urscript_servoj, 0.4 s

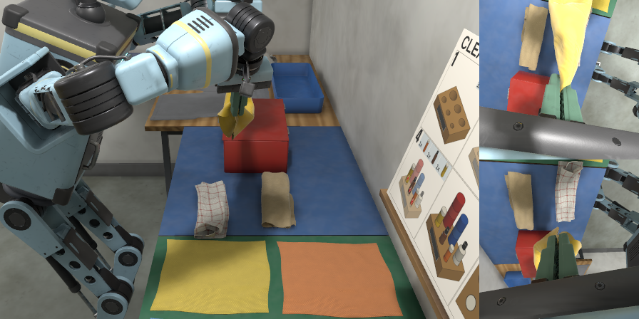R joints 144 55 -103 96 -51 91 -64, 465 -258 367, -11 36 -93, -96 -29 0, 3. L joints 126 0 -60 72 -84 114 -13, 466 -51 433, -1 -14 -99, -100 1 1, 2. Torso joints 434. Base. Camera 473 -1208 769, 0 87 -48, 100 0 0
servoj([2.5206, 0.9627, -1.7913, 1.6812, -0.8915, 1.5942, -1.1145]) # right
rq_move(249) # right
servoj([2.1960, -0.0086, -1.0400, 1.2499, -1.4730, 1.9971, -0.2224]) # left
rq_move(251) # left
set_torso([0.434])
set_base([0.000, 0.000, 0.0000])

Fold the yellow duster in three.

servoj([2.5077, 0.9732, -1.7891, 1.6866, -0.8791, 1.5733, -1.0968]) # right
rq_move(218) # right
rq_move(255) # left
